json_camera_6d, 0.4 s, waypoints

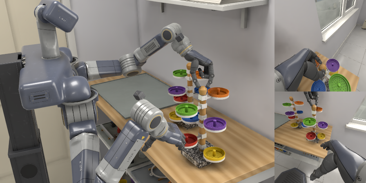R 79 175 1049, -21 67 71, 91 -14 40, 96, tips 15 -12 123, 21 106 124, 4 106 125, -13 107 122, -28 104 102. L 252 -27 1219, 3 100 -2, -99 3 11, 11, tips 15 -27 124, 15 -64 125, 6 -43 72, -10 -40 64, -21 -39 58. Base. Camera 1631, -7 -93 -37
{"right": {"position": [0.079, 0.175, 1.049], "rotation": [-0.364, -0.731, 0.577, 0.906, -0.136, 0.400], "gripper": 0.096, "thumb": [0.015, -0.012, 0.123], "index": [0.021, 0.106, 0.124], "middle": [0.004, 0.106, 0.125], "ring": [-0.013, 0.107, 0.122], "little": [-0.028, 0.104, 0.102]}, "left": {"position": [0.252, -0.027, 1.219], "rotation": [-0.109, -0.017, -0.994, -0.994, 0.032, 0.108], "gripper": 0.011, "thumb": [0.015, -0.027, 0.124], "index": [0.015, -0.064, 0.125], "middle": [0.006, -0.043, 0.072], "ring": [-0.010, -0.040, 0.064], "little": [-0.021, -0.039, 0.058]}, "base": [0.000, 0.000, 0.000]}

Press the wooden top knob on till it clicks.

{"right": {"position": [0.079, 0.175, 1.049], "rotation": [-0.364, -0.731, 0.577, 0.906, -0.136, 0.400], "gripper": 0.096, "thumb": [0.015, -0.012, 0.123], "index": [0.021, 0.106, 0.124], "middle": [0.004, 0.106, 0.125], "ring": [-0.013, 0.107, 0.122], "little": [-0.028, 0.104, 0.102]}, "left": {"position": [0.251, -0.037, 1.215], "rotation": [-0.102, 0.085, -0.991, -0.994, 0.025, 0.104], "gripper": 0.006, "thumb": [0.015, -0.032, 0.125], "index": [0.016, -0.061, 0.125], "middle": [0.006, -0.043, 0.074], "ring": [-0.010, -0.040, 0.066], "little": [-0.021, -0.039, 0.059]}, "base": [0.000, 0.000, 0.000]}
